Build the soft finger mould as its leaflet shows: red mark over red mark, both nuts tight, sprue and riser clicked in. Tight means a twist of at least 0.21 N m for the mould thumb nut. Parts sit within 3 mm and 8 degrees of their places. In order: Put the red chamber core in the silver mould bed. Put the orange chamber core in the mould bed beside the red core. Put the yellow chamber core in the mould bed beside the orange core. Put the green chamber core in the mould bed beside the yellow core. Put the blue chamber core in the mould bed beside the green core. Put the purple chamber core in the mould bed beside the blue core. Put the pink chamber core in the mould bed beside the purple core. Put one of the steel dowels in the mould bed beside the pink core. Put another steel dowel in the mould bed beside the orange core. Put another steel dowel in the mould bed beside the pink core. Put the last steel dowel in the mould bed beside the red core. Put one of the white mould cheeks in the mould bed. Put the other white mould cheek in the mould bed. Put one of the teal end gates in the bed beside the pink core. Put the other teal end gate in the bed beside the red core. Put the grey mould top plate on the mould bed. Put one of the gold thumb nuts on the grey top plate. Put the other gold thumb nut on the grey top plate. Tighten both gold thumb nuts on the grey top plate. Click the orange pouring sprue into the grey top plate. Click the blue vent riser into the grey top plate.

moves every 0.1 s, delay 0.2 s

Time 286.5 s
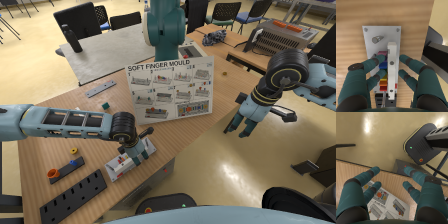C553 R564595310500600500441500419048t519468631i519532631m481532631r481468631e626550265 L471634298501600500562499421027t519522631i519478631m481478631r481522631e400553282

L463484521500477500500
L450492528500469500500
L444497532500466500500i500499500
L442500534500465501500
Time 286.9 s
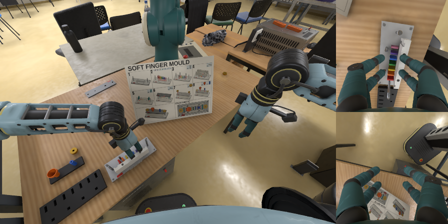C553 R564595310500600500441500419048t519468631i519532631m481532631r481468631e625550265 L462627303501600500575499434029t519523631i519478631m481477631r481523631e395550277

L442500534500464501500
L442500534500464501500
L441500534500464501500e493498487
L441500534500465501500
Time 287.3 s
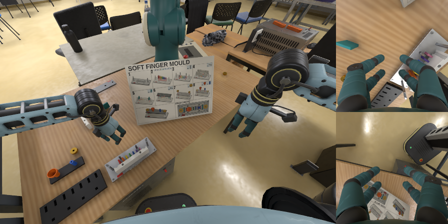C553 R564595310500600500441500419048t519468631i519532631m481532631r481468631e626550265 L442626315502600500596499472030t519523631i519477631m481477631r481523631e387550267

L442500534500465501500
L442500535501465502500
L442500535501464502500
L442500534501464502500
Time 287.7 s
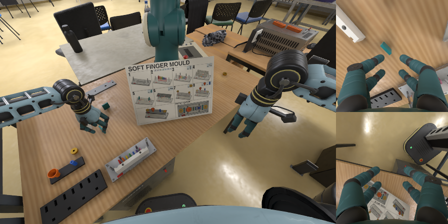C553 R564595310500600501441500419048t519468631i519532631m481532631r481468631e626550265 L421627328502600499599499516030t519523631i519477631m481477631r481523631e384550264

L444501533501465501500
L454503528501471501500
L466507520501479501500
L481506511501488502500
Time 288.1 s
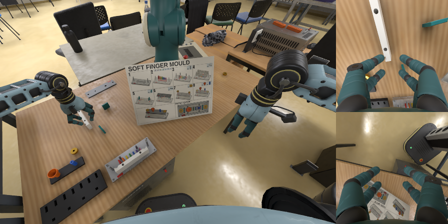C553 R564595310500600500441500419048t519468631i519532631m481532631r481468631e626550265 L400627340501600500583499556030t519523631i519477631m481477631r481523631e386551266

hold
L499500501
hold
hold
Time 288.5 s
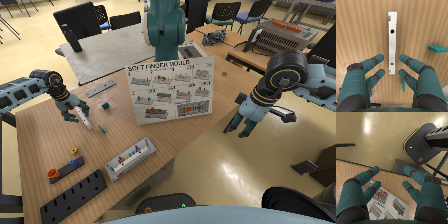C553 R564595310500600500441500419048t519468631i519532631m481532631r481468631e626550265 L393629344500600500573500568030t519523631i519477631m481477631r481523631e389553270

L501507500500500500500
L501514499
L501516499
L501514499t500495500i500504500m500504500r500495500
L500512499
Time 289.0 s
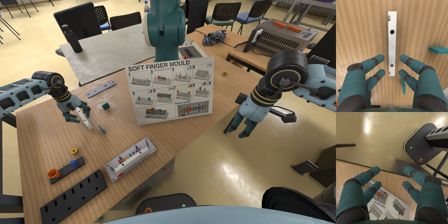C553 R564595310500600500441500419048t519468631i519532631m481532631r481468631e626550265 L393631344499600500573500568030t519523631i519477631m481477631r481523631e390554271

L500510499t500495500i500504500m500504500
L500507499t500495500i500504500m500504500r500495500
Lt500495500i500504500m500504500r500496500
Lt500495500i500504500m500504500r500496500
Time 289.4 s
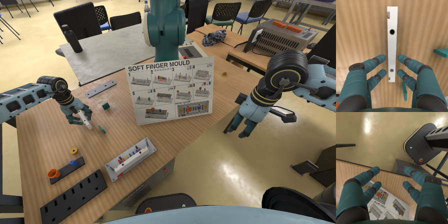C553 R564595310500600500441500419048t519468631i519532631m481532631r481468631e626550265 L393636344499600500573500568022t519518631i519480631m481481631r481519631e390556272

Lt500495500i500504500m500504500r500496500
Lt500501500i500504500m500504500r500496500
Lt500499500i500501500m500501500r500499500
Lt500491496i500512495m500512495r500488495
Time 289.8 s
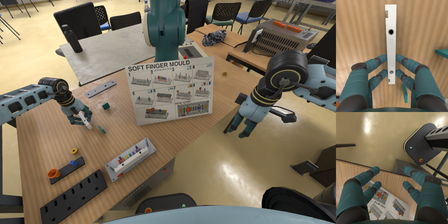C553 R564595310500600500441500419048t519468631i519532631m481532631r481468631e626550265 L393637344499600500573500568013t519513631i519484631m481484631r481515631e391557272

Lt500483492i500523489m500522489r500477488
Lt500479489i500530483m500530483r500470482
Lr500471483
Li500530483r500472484
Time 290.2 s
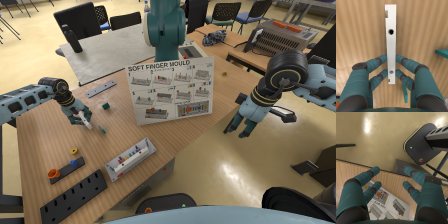C553 R564595310500600500441500419048t519468631i519532631m481532631r481468631e626550265 L393637344499600500573500568011t519512630i519485631m481486630r481513630e391557272

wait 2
L501487499
L504476497500499500500
L514466492500493500500e492482492
L526465485500485500500
